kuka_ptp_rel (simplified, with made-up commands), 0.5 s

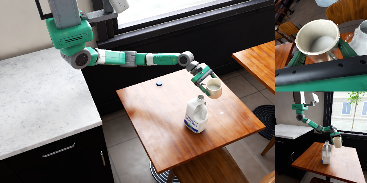R joints -17 57 61 80 -73 -49 -136, 629 -349 987, 35 -82 -45, -93 -24 -28, 80. Torso joints 114. Base. Camera -102 -1068 1969, 26 64 -72, 92 -40 -3

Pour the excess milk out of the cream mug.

PTP_REL {A1 4.23, A2 -0.28, A3 -5.06, A4 -15.00, A5 -9.02, A6 -1.77, A7 3.20}
GRIP(69.6)
